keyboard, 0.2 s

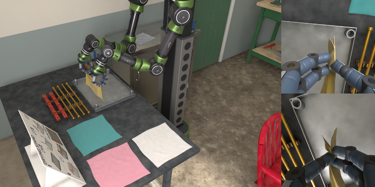R -386 957 1512, 1 100 0, 92 -1 39, 0, tips 0 2 142, 12 15 143, -12 12 145. L -267 956 1356, 0 100 1, -83 1 -56, 0, tips 0 12 142, 12 -5 143, -12 1 145. Base. Camera 1918, 0 61 80, 100 0 0

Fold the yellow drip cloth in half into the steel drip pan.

R> a26 f4 s3 L> a25 f5 s4
